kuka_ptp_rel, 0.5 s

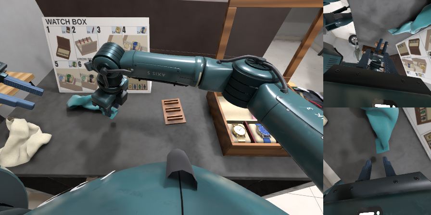R joints 84 -12 -86 77 -102 77 16, 398 211 71, 9 29 -95, 95 -30 0, 34. L joints 131 107 -115 112 -48 88 116, 321 359 188, 16 -75 -64, 98 21 1, 39. Torso joints 259. Base. Head 6 49. Camera 107 8 434, 66 7 -75, 10 -100 0

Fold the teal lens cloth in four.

R: PTP_REL {A1 -0.11, A2 -0.39, A3 -0.13, A4 -0.45, A5 -0.09, A6 -0.13, A7 -0.04}
R: GRIP(33.2)
L: PTP_REL {A1 -0.14, A2 0.04, A3 0.15, A4 -0.30, A5 -0.08, A6 0.35, A7 -0.38}
L: GRIP(33.5)
